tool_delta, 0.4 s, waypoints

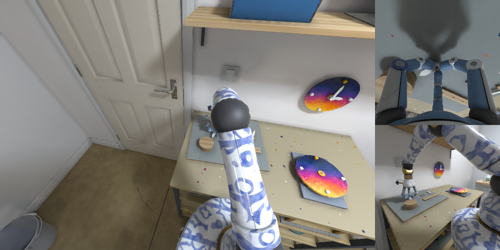R 168 653 540, 1 100 0, 100 -1 -5, 13, tips 0 -15 133, 11 6 131, -13 9 133. Base. Camera 685, 0 74 67, 100 0 0

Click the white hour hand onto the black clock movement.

R465570482501499469487t500508495i492496495m509492492 B500500500
